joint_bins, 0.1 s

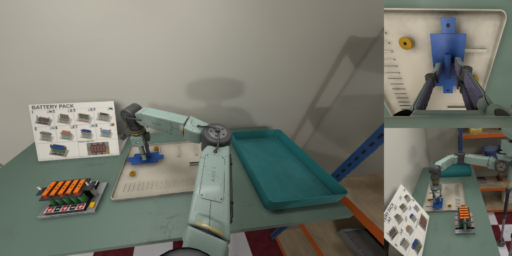R joints 27 95 -87 90 -85 93 -26, 752 178 46, 0 0 -100, 100 -1 0, 27. Torso joints 615. Base. Camera 243 -11 561, 81 -10 -58, -12 -99 0

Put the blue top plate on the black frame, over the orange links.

128 128 128 128 128 128 128 58 128 128 128 128
